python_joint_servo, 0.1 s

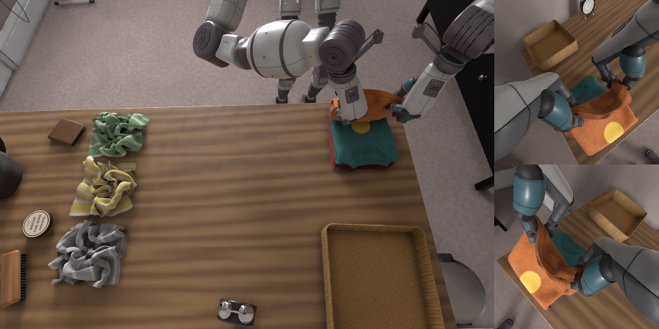R joints 77 27 -47 107 56 -100 44, 668 -19 934, -41 6 -91, 88 29 -37, 0, tips 22 45 153, 31 64 155, 7 59 154. L joints 85 42 -54 107 68 -91 44, 681 116 956, -41 -8 -91, -89 25 38, 2, tips 21 -41 154, 30 -63 155, 7 -64 154. Torso joints 446. Base. Camera 1154 -291 1641, -41 -4 -91, 3 100 -6
right.servo_j([1.341, 0.477, -0.814, 1.859, 0.976, -1.750, 0.763])
right.gripper.move(0.000)
right.move_thumb(0.022, 0.045, 0.153)
right.move_index(0.031, 0.064, 0.155)
right.move_middle(0.007, 0.059, 0.154)
left.servo_j([1.483, 0.729, -0.947, 1.866, 1.192, -1.596, 0.764])
left.gripper.move(0.002)
left.move_thumb(0.021, -0.041, 0.154)
left.move_index(0.030, -0.063, 0.155)
left.move_middle(0.007, -0.064, 0.154)
torso.move(0.446)
base.move(0.000, 0.000, 0.000)

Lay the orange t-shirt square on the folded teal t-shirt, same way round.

right.servo_j([1.343, 0.471, -0.813, 1.831, 0.991, -1.752, 0.752])
right.move_thumb(0.026, 0.083, 0.136)
right.move_index(0.028, 0.037, 0.142)
right.move_middle(0.007, 0.048, 0.147)
left.servo_j([1.488, 0.716, -0.953, 1.839, 1.197, -1.606, 0.754])
left.gripper.move(0.000)
left.move_thumb(0.027, -0.083, 0.135)
left.move_index(0.028, -0.036, 0.142)
left.move_middle(0.007, -0.052, 0.148)
